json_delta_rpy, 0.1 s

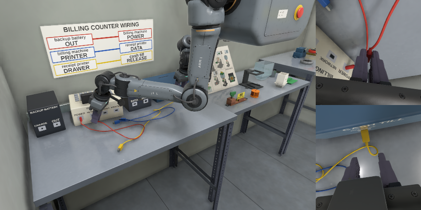R 398 49 91, 30 0 -95, 0 -100 0, 40. L 353 568 79, 26 27 -93, -74 68 0, 11. Base. Camera -463 738 560, 75 -47 -46, -53 -85 -1

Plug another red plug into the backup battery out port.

{"left": {"position": {"x": 3.3, "y": 6.0, "z": 2.0}, "rotation": {"roll": 0.0, "pitch": 0.0, "yaw": -3.9}, "grip": 0.00}}
